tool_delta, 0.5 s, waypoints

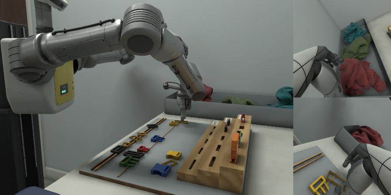R 152 287 1029, 0 100 9, 10 -9 99, 34, tips 14 16 125, 16 85 126, 7 47 80, -11 43 72. L 142 35 1309, 0 100 0, -100 0 3, 104, tips 9 10 133, 25 -112 135, 6 -113 135, -11 -113 131. Base. Camera 329, 0 19 98, 100 0 0

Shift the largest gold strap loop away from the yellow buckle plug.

R498497524500500501493t501504498i500495497m500500500r500500500 L500500500500500500500 B500500500
